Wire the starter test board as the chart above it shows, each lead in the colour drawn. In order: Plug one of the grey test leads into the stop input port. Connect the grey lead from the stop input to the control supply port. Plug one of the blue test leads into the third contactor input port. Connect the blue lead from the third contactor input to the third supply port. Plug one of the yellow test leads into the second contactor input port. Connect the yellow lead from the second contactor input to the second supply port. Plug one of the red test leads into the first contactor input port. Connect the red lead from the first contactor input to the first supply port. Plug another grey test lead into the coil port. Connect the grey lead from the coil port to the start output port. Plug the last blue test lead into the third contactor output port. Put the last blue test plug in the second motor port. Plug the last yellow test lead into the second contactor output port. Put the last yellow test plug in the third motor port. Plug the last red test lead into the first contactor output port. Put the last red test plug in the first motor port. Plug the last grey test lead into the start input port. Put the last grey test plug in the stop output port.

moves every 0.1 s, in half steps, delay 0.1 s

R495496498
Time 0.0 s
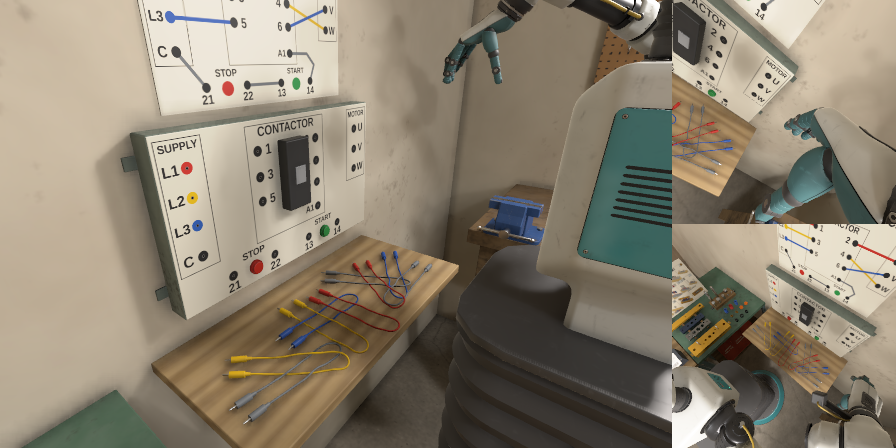C525 R577514473500600500421500562096t515488623i521606624m504606625r487607622l472604602e667502441

R495490498e498502505
R495476498e499484503
R495462498e500466500
R492460498e498470505
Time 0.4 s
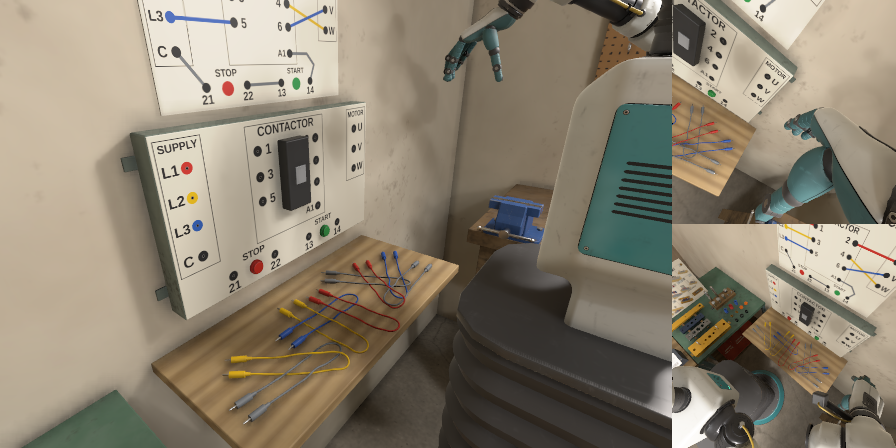C525 R578512473500600500421500562096t515488623i521606624m504606625r487607622l472604602e667500440

R492474498e497484506
Re498500508
hold
hold
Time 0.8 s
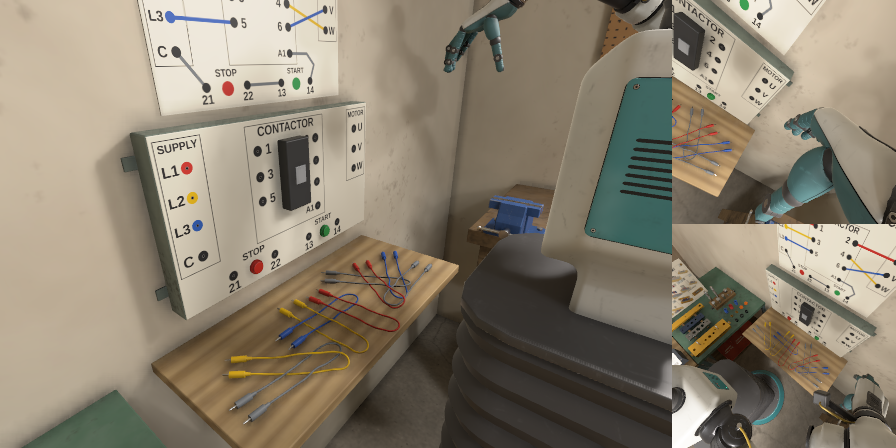C525 R577508473500600500421500562096t515488623i521606624m504606625r487607622l472604602e667495440

R496494500
hold
B499500501
B493501510
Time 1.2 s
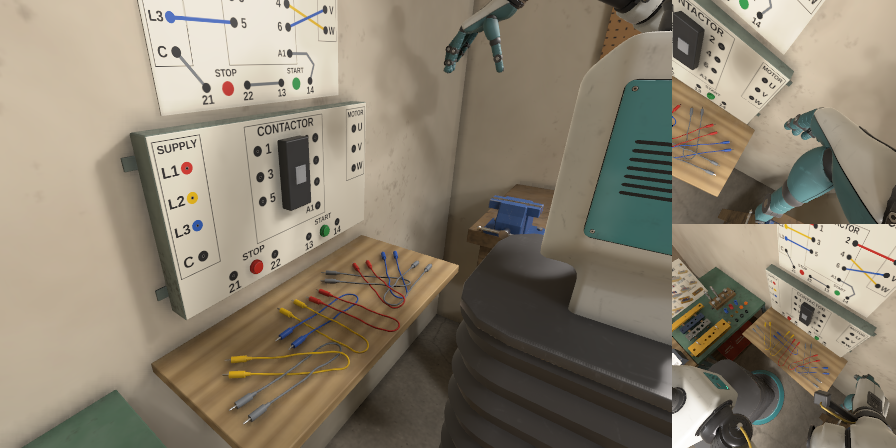C525 R577508473500600500421500562096t515488623i521606624m504606625r487607622l472604602e667494440

B481504525
B469506541
B458507555
B450507565
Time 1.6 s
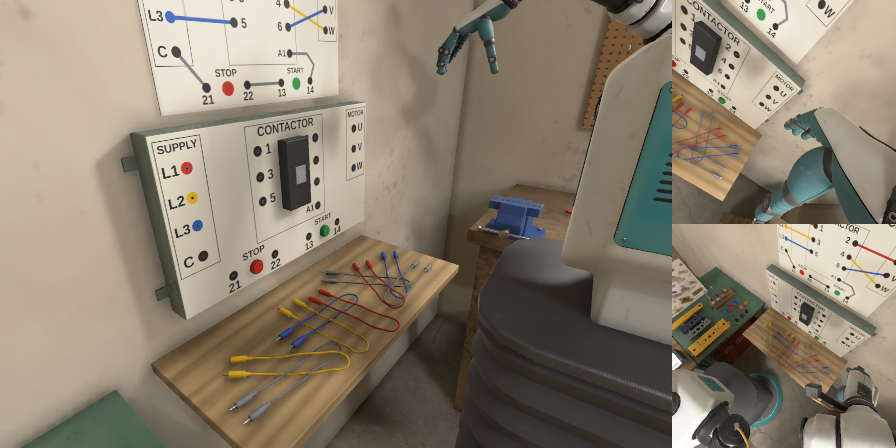C525 R572509466500600500416500555096t515488623i521606624m504606625r487607622l472604602e666494440

B445508571
B445508572
B449507567
B455506560
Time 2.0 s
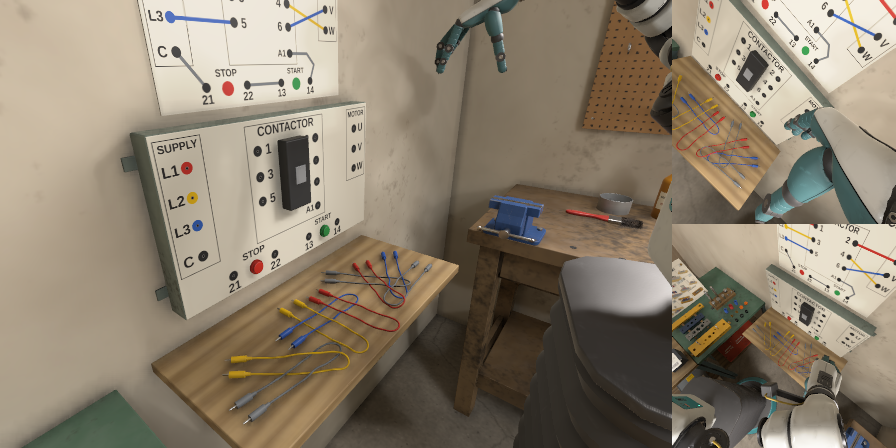C525 R566508444500600500407500537096t515488623i521606624m504606625r487607622l472604602e662494439

B464505548
B475504534
B488502517
hold
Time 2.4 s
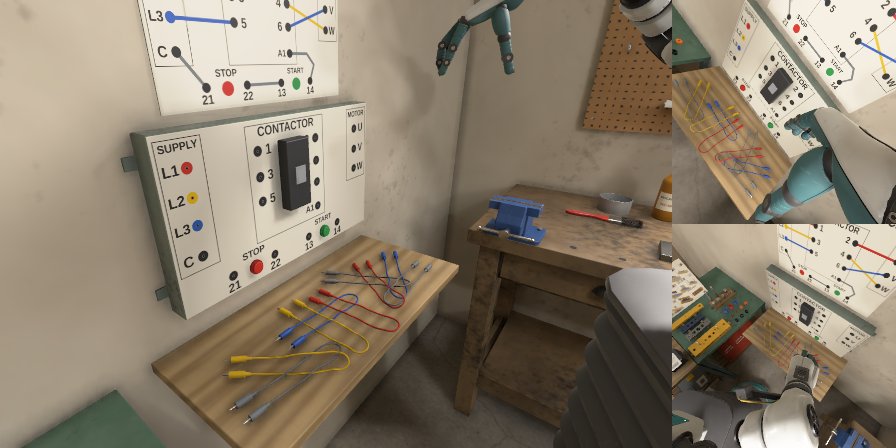C525 R564508432500600500403500525096t515488623i521606624m504606625r487607622l472604602e659494438

hold
hold
hold
hold
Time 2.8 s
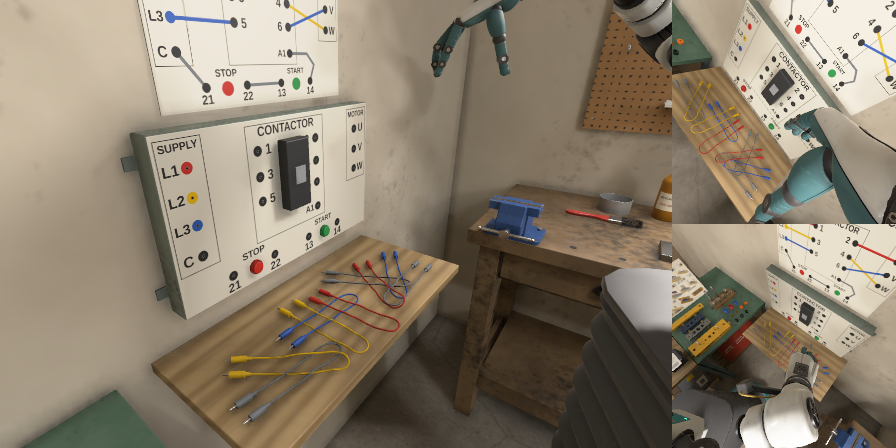C525 R562509432500600500403500525096t515488623i521606624m504606625r487607622l472604602e659494438

hold
hold
hold
hold
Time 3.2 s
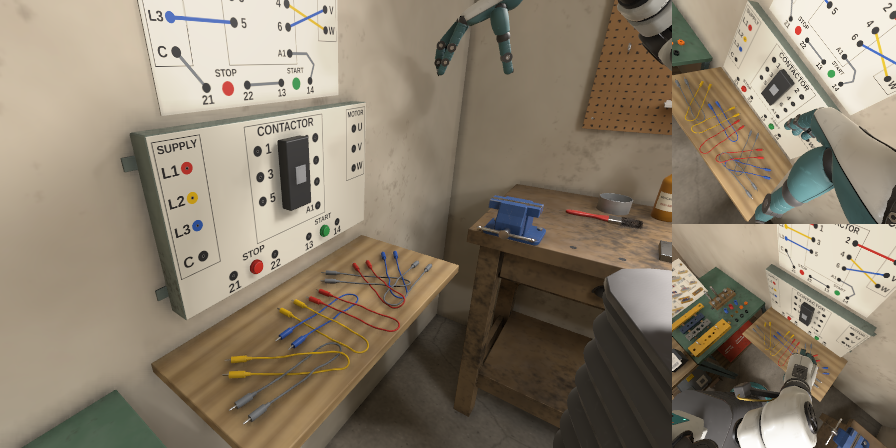C525 R563508432500600500403500525096t515488623i521606624m504606625r487607622l472604602e659494438

hold
Ri498500500m500487500r500495501
Ri496500500m500461491r500472499l501485506
Ri495500500m501444468r501440477l505454502
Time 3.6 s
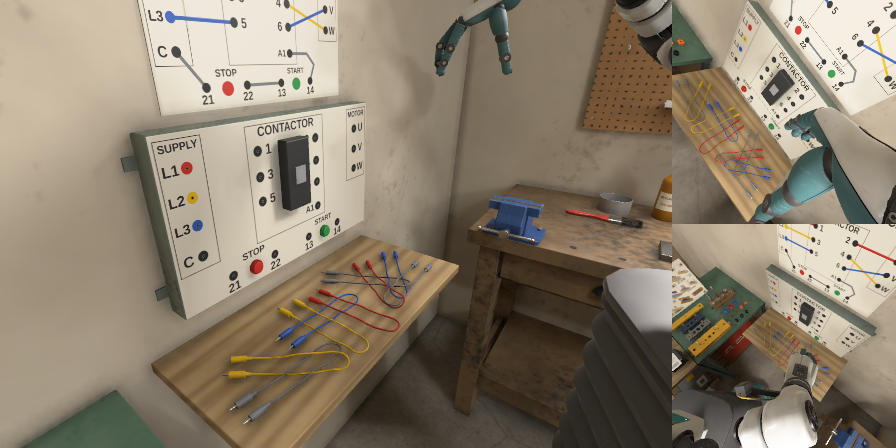C525 R563508432500600500403500525096t515488623i520606624m504597625r487603622l472604603e659494438

Rm502455454r502443452l507438477
Ri498500500m502479461r505469448l506455454
Rr502494470l504484459
Rr500500493l500499480
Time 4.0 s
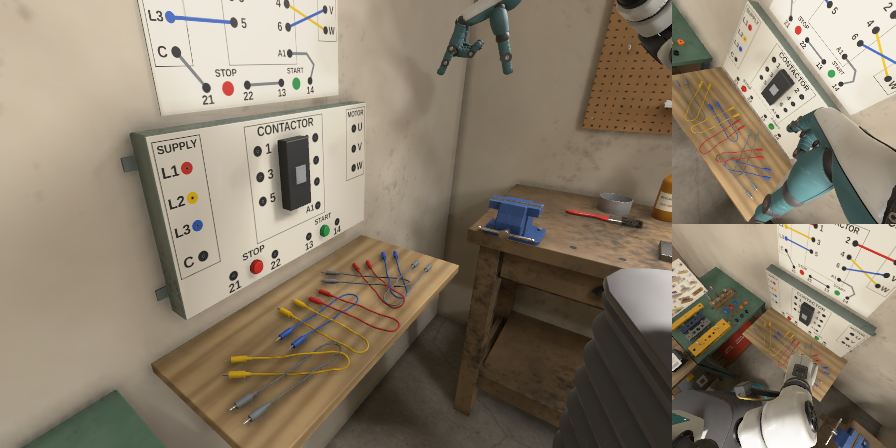C525 R563508432500600500403500525071t515488623i516605624m506544577r490540571l478538572e659494438

Rr500500498l501500497
Rr500500498l501500497
R492498498497502499500l501500498
R483506503493508499500
R471516510487514501500l500501499
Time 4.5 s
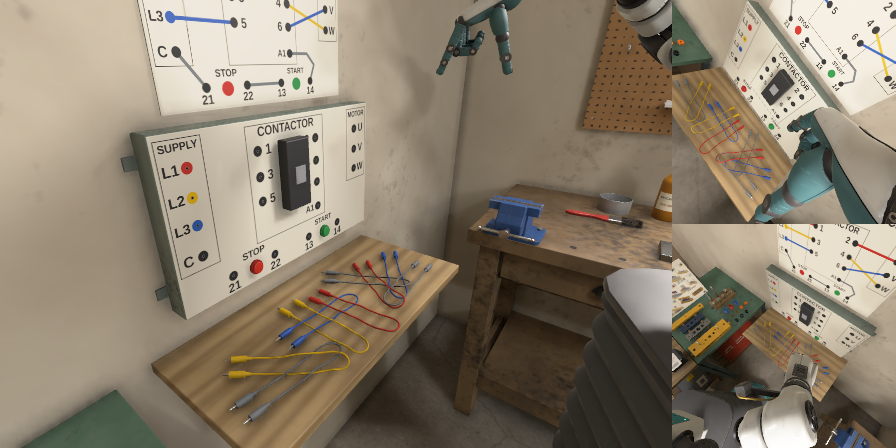C525 R563509432500600499403500525072t515488623i515606624m506543575r490540567l479538560e659494438

R460528515479520503500
R451540523473528501500
R442554528466536501500
R440566532463542500500e447572528
